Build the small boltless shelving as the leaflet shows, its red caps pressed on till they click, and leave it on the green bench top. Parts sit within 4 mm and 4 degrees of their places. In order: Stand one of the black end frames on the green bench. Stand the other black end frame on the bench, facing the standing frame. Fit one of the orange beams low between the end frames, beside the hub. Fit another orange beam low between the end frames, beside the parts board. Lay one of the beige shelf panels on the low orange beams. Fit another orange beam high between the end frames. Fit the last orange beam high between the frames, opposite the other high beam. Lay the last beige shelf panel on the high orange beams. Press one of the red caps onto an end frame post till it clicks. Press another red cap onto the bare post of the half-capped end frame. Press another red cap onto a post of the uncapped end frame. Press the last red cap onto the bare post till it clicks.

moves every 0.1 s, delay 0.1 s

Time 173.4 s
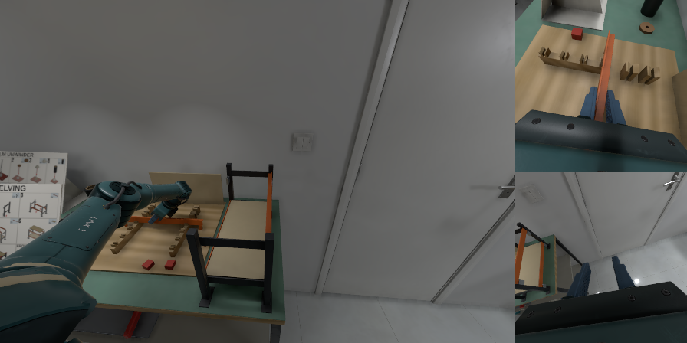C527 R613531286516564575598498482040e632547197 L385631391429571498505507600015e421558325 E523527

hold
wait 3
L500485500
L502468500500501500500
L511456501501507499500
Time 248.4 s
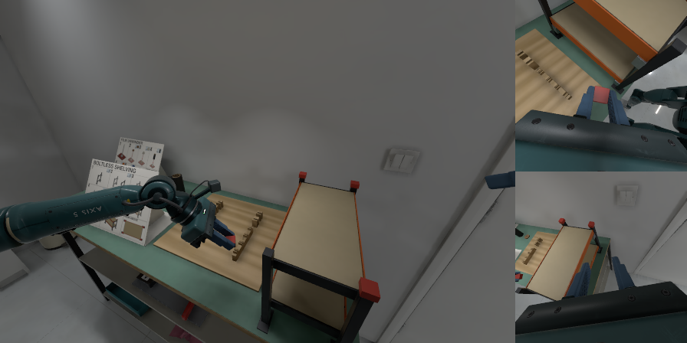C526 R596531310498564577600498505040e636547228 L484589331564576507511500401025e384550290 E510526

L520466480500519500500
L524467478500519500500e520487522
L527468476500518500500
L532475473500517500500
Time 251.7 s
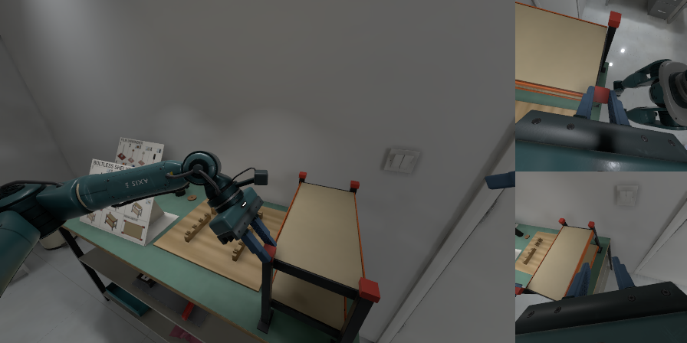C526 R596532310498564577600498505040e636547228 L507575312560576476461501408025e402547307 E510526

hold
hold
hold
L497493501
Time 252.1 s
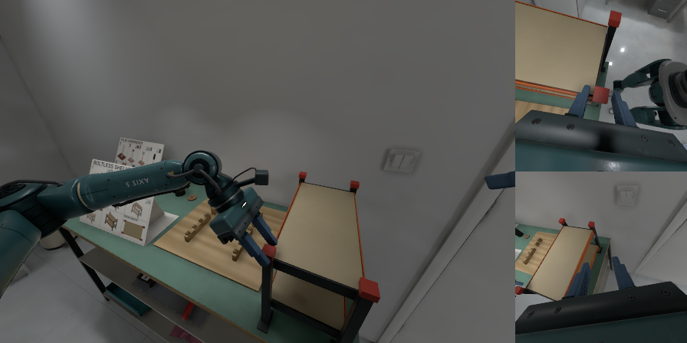C526 R596532310498564577600498505040e636547228 L507575312559577476462501408040e403547307 E510526

L493479503
L487464506500500500520
L483453507
L481449507
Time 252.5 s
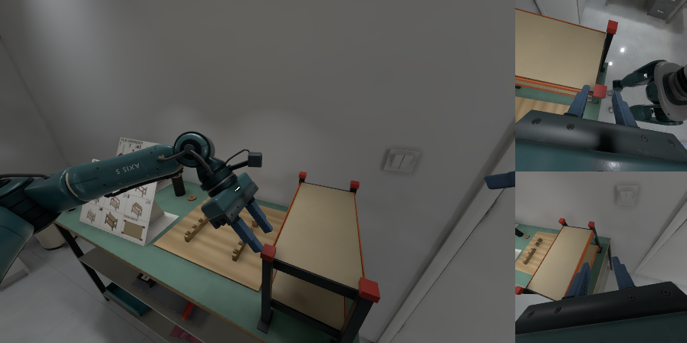C526 R596532310498564577600498505040e636547228 L503565313559577476461501408046e401544306 E510526

L481449508500500500500
L483456507e498480496
L488467505
L493480503
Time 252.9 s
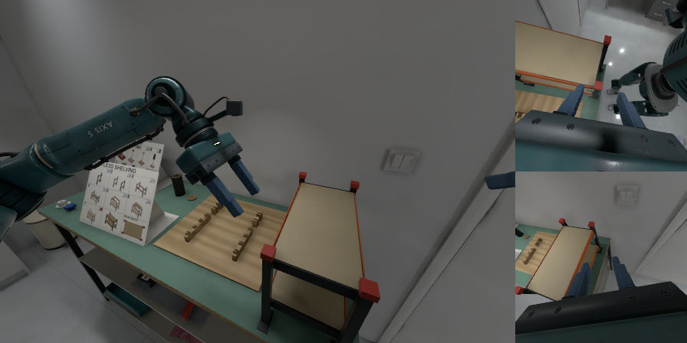C526 R596532310498564577600498505040e636547228 L495545316559577476461501408060e400536304 E510526

L497492501
hold
hold
hold
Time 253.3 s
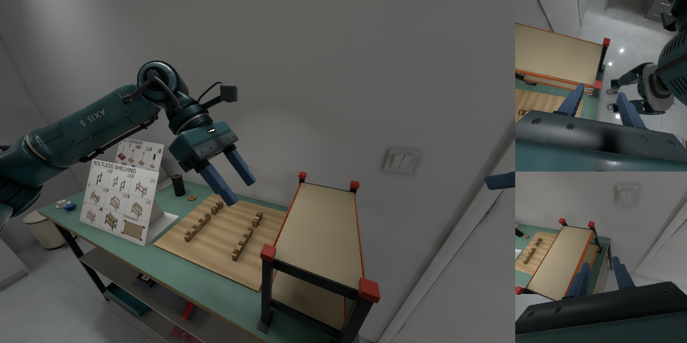C526 R596532310498564577600498505040e636547228 L494542316559577476461501408060e400534304 E510526

hold
hold
hold
hold
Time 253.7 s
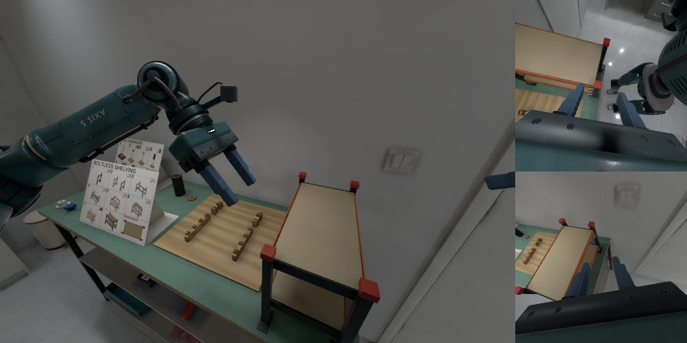C526 R596532310498564577600498505040e636547228 L494542316559577476461501408060e400534304 E510526

hold
hold
hold
hold
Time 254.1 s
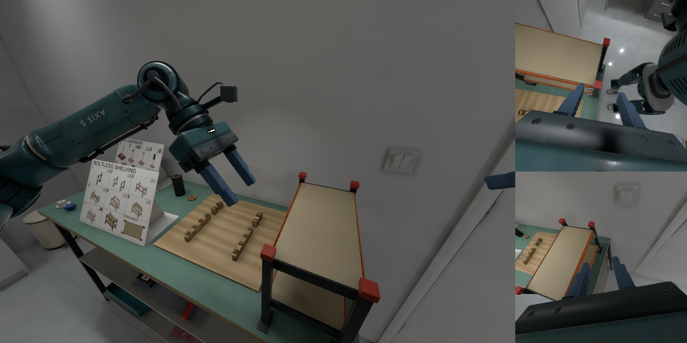C526 R596532310498564577600498505040e636547228 L494542316559577476461501408060e400534304 E510526

done
